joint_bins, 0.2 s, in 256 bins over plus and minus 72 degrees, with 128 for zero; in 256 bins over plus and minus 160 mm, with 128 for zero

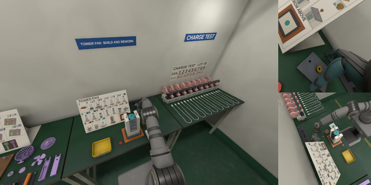R joints 9 70 -14 57 62 35 -77, 661 -97 31, 0 0 -100, 94 35 0, 81, tips 12 -11 103, 20 88 105, 5 90 106. Torso joints 570. Base. Camera 21 127 777, 75 -29 -60, -36 -93 0

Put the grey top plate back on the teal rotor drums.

128 131 128 126 130 127 127 255 128 128 128 128 128 128 128 128 128 128 128 128 128
